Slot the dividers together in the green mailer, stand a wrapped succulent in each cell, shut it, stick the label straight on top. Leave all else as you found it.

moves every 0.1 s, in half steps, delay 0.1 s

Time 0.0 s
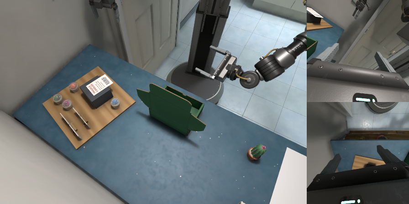C560 R429658463500600500594500466110e436533494 L544667401423507564557462573110e646623395

hold
L500486500
L500462500
L500434500
L500416500
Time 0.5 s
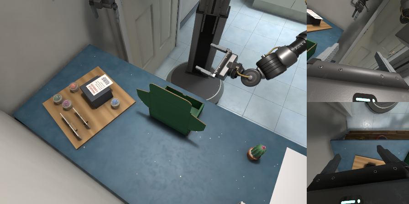C560 R429658463500600500594500466110e436533494 L544660401423507564557462573110e649620394

L503422501
L503442501
L500466500
hold
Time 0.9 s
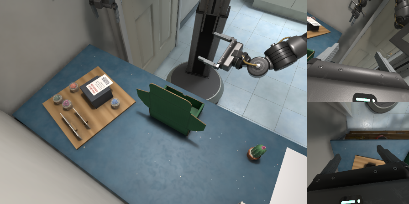C560 R429658463500600500594500466110e436533494 L544647401423507564557462573110e653615393

hold
hold
hold
B501500501
B508500504
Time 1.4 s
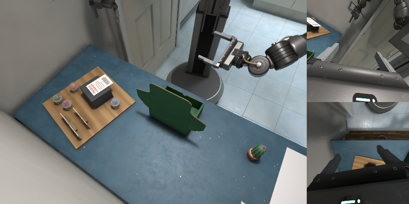C560 R429658463500600500594500466110e436533494 L544647401423507564557462573110e653615393

B519500509
B532500516
B543501522
L500506487 B553501527
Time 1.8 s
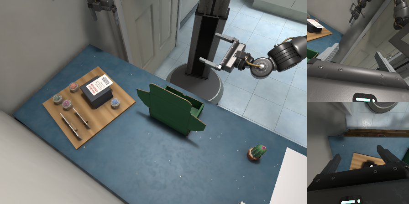C560 R428658451500600499595500469110e433533476 L545647392421507561555463575110e654615385

R502502490 B559502530
B562502531
B563502531
R501498502 B559501527
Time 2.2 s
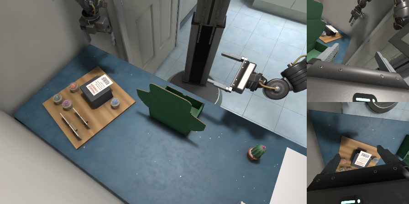C560 R428658407500600500598500479110e430533438 L550647360415507553547462580110e659615367

B553501526
B546501524
B536501519
R502496508 L502496508 B524501512
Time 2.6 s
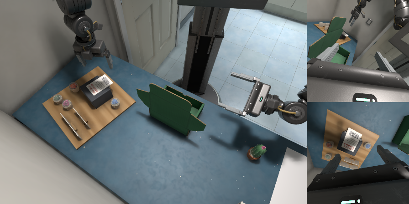C560 R429659379500600500599500485110e430533409 L554648341412507548542462583110e663615354

B511500505
hold
hold
hold
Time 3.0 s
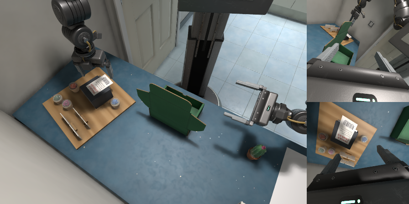C560 R430658374500600500599500487110e430533405 L556647337412507546541462583110e663615352

hold
hold
hold
hold
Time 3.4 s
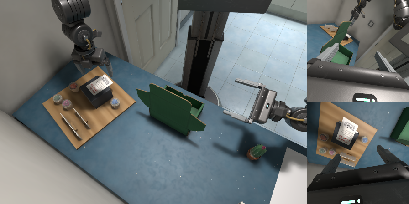C560 R430658374500600500599500487110e430533405 L556647337412507546541462583110e663615352

hold
L499498503
hold
R501504497 L501504497
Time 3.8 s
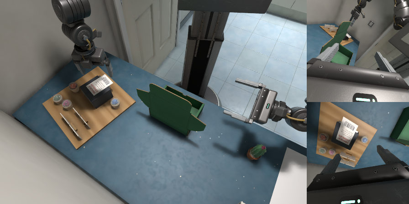C560 R430658374500600500599500487110e430533405 L555647338412507546540462583110e663615352

R501516497e500516500 L502518499e500516500
R500532500e500534500 L501534502e500534500
R499544503e500544500 L499544503e500546500
R500542500e500542500 L500540500e500544500
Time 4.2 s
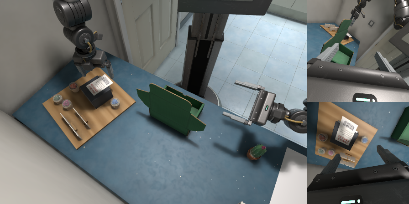C560 R430663374500600500599500487110e430539405 L556652337412507546541462583110e663620352

R500534500e501536502 L500534500e502538499
R500518500 L500518500
hold
R501498502
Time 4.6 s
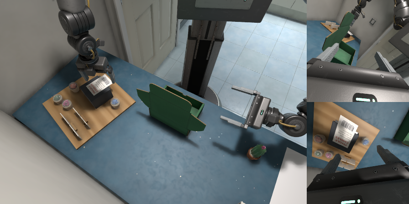C560 R430669374500600500599500487110e430544405 L555658337412507546540462583110e663625352

hold
hold
hold
hold
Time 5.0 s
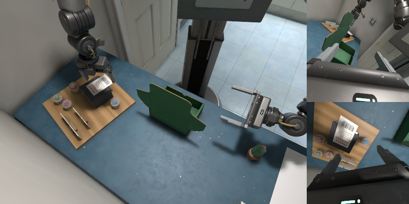C560 R430669374500600500599500487110e430544405 L555658337412507546540462583110e663625352

R500500500499496498500
R500500500496492497500e484510517
R500502500494484496500e468516534 L500500500
R502502499491478496500e457524549
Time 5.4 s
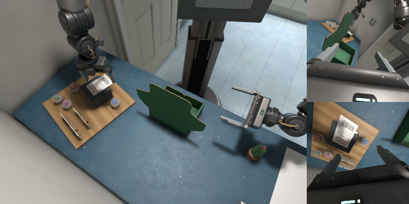C560 R430669374502600498600498493110e427545409 L556658337412507546541462583110e663625352

R501500497487472493500e449532559
R502500495485466492500e442542572
R501500493481460494500e440554580
R501500493478458496500e443564583
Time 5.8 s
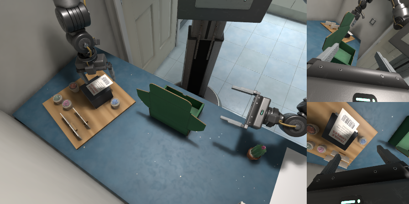C560 R430669373508599488598494517110e415554422 L556658337412507546541462583110e663625352

R503498492477456498500e444574589
R503496492475456499500e450586588
R501496493476458501500e459590583
R501494493475460504500e471588575
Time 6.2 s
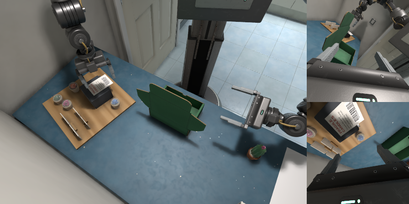C560 R431668371515596476590497544110e405571440 L555658337412507546540462583110e663625352

R502496495476462505500e480584566
R503496496478466505500e488582556
R503498496482472505500
R501498497485478505500
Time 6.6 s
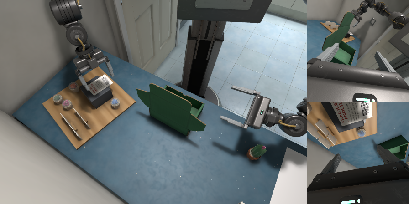C560 R431667370520592465575509565110e402587452 L556658337412507546540462583110e663625352

R500500500489484505500
R502500499493490504500
hold
hold
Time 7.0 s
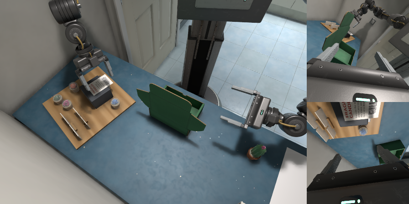C560 R431667370521590461568516572110e401594456 L555658337412507546540462583110e663625352

hold
hold
R498500501500498500500
R498500501498494501500
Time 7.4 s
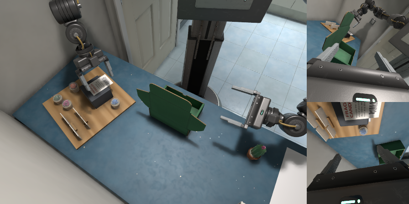C560 R431667370520590461568516572110e401593455 L556658337412507546541462583110e663625352

R498500501496492502500
R500500500497488504500
R498500501498486505500
R497500499496482506500
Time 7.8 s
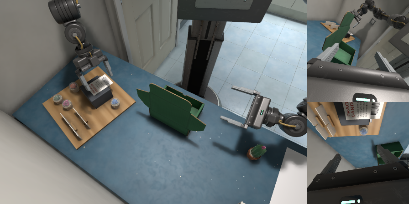C560 R430667370522589461562518576110e401594456 L555658337412507546540462583110e663625352

R499500498495480507500
R497502499493476508500
R497502499493474508500
R497502499494470510500
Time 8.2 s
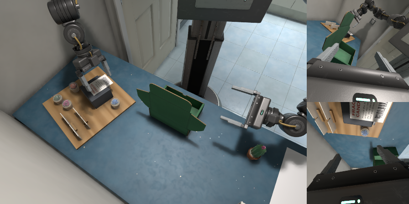C560 R430668370523589461549524584110e402596456 L556658337412507546541462583110e663625352

R497500499492468511500
R499502498490466512500
R498502496490464512500
R496502497489462514500e500496500
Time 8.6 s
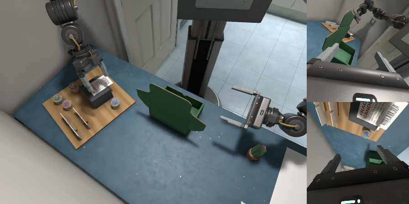C560 R430668369525588461526533591110e401594456 L556658337412507546541462583110e663625352

R498502496488460515500e500512500 Le499502498
R500500496487458513500e500516500 Le499500498
R499500494487456513500e500506496 Le498498501
R498502496488454515500e499506494 Le500500500
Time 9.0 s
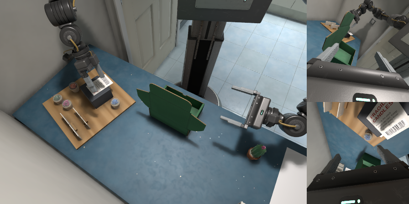C560 R429668369528587460495543590110e402596456 L555658337412507546541462583110e663625352

R499500494486452516500e500504491 Le500500500
R500500491484450517500
R499500489481442521500
R499502489478436522500e499504489 Le500502500
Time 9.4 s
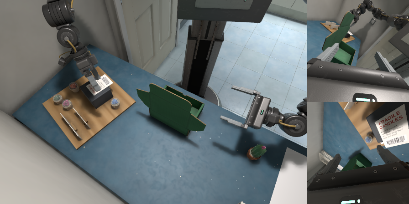C560 R429668368531587461466549580110e402597455 L556658337412507546541462583110e663625352

R497500490479442520500e498500492
R496498493480450519500e497498495
R499498494480448519500e499498494
R498496492479450520500
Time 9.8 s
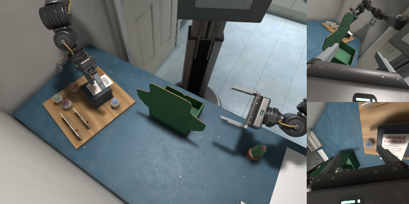C560 R428668366535585462427551546110e401597453 L555658337412507546541462583110e663625352

R496496493480452519500
R495496494480452519500e499496494 Le502500499
R494494492480452517500e497492495
R494492492478452518500e497492495
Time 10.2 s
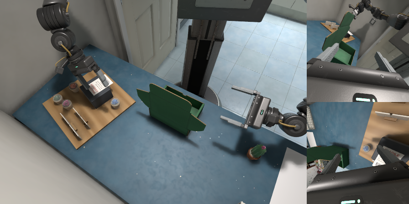C560 R428668364537585462413546517110e401597452 L555658337412507546540462583110e663625352

R495494494479454520500e499492494 Le502498499
R496496496480458519500e497494495
R493492495481458516500
R492494497483460515500
